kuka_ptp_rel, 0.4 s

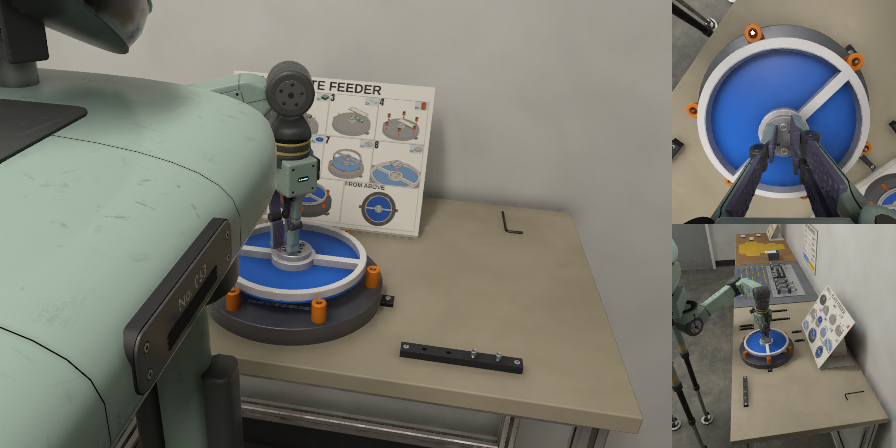R joints -47 103 68 116 69 103 153, 616 -92 102, 0 0 -100, 73 69 0, 16. Torso joints 603. Base. Camera -261 -306 589, 88 14 -45, 17 -98 4

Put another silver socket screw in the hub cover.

PTP_REL {A1 -3.20, A2 6.48, A3 3.66, A4 0.15, A5 -3.82, A6 -6.45, A7 -43.23}
